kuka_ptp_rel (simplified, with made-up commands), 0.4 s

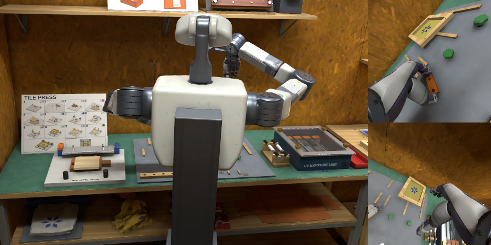R joints 91 33 -67 97 -119 95 -124, 612 -125 405, 0 0 -100, 100 0 0, 96, tips 15 -12 123, 21 106 124, 4 106 125, -13 107 122, -28 104 102. L joints 71 24 -107 94 29 -59 87, 554 32 25, 0 0 -100, -99 15 0, 50, tips 15 -15 124, 23 -80 125, 7 -80 125, -10 -40 59, -21 -40 54. Torso joints 819. Base. Camera -1159 2 869, 93 3 -36, 5 -100 4

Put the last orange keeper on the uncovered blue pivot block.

R: PTP_REL {A1 -0.01, A2 -0.09, A3 -0.05, A4 0.05, A5 -0.06, A6 0.03, A7 0.11}
L: PTP_REL {A1 3.80, A2 5.09, A3 0.60, A4 5.51, A5 3.10, A6 -1.70, A7 -0.78}
L: GRIP(35.3)
L: SET_ring({ring_x 0.1, ring_y -0.8, ring_z -1.4})
L: SET_little({little_x -0.2, little_y -0.6, little_z -1.5})
